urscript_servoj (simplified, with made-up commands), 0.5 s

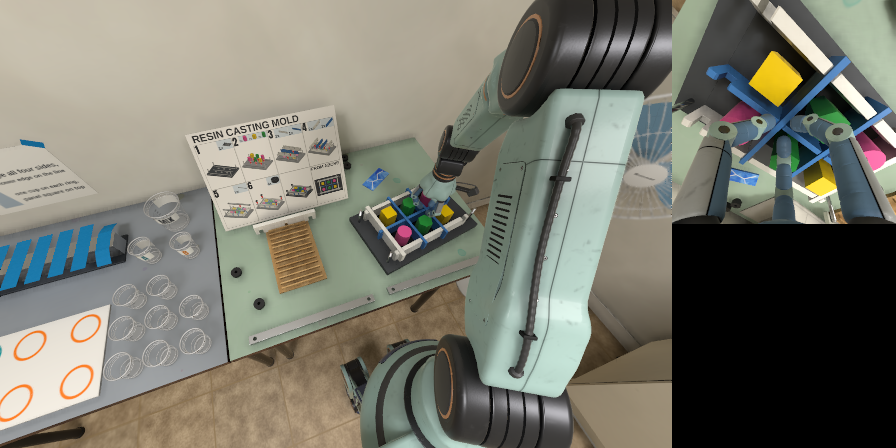R joints 29 31 110 6 30 -145, 398 -238 872, 3 -3 -100, -34 94 -4, 21, tips 0 -20 146, 14 9 146, -16 9 146. Torso joints 278. Base. Camera 38 187 1515, 51 -18 -84, -33 -94 0
servoj([0.5112, 0.5433, 1.9228, 0.1127, 0.5206, -2.5223])
rq_move(218)
set_thumb([0.000, -0.020, 0.146])
set_index([0.014, 0.009, 0.146])
set_middle([-0.016, 0.009, 0.146])
set_torso([0.278])
set_base([0.000, 0.000, 0.0000])

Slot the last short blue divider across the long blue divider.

servoj([0.5089, 0.5062, 1.9242, 0.1053, 0.5555, -2.5029])
rq_move(217)
set_thumb([0.000, -0.018, 0.146])
set_index([0.015, 0.009, 0.146])
set_middle([-0.017, 0.010, 0.146])
set_base([0.000, 0.000, -0.0003])
